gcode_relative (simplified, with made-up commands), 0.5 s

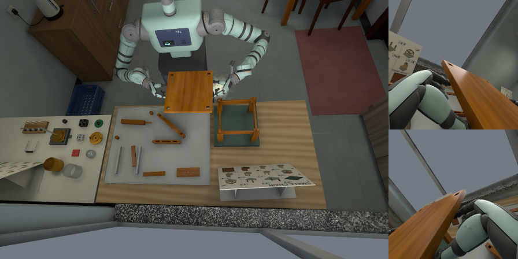R 388 -29 1091, 0 98 -21, 100 0 0, 56, tips 13 -10 103, 13 79 106, 5 37 62. L 389 209 1091, 0 -98 -20, -100 0 0, 57, tips 14 5 103, 13 -90 103, 5 -37 63. Base. Camera 984 242 2007, -37 -12 -92, -3 99 -12

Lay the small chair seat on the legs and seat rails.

T1 G91 G1 X0.0 Y0.2 Z0.0 A0.0 B0.0 C0.0 S57.0
T1 M100 (index) -0.3 1.2 -0.6
T2 G91 G1 X0.0 Y0.2 Z0.0 A0.0 B0.0 C0.0 S57.1
M100 (base) -4.5 22.2 0.1
